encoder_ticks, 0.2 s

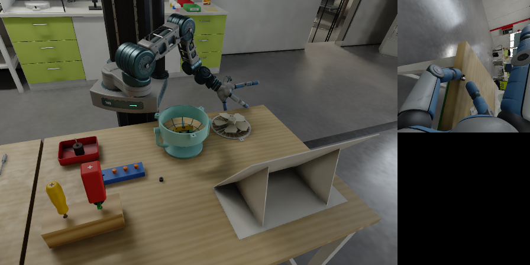R joints -47 -99 65 100 59 -12 129, -30 603 13, 20 88 -43, 91 0 42, 20, tips 0 -19 157, 125 0 138, 0 19 158, -124 0 138. Torso joints 567. Base. Camera 1036 395 654, -78 -1 -62, -7 99 8
1514,924,2786,3183,2721,1912,3513,20,0,-19,157,125,0,138,0,19,158,-124,0,138,567,0,0,2048

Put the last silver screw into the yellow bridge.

1513,931,2792,3177,2719,1908,3509,20,0,-19,158,124,0,137,0,20,158,-124,0,138,567,0,0,2048
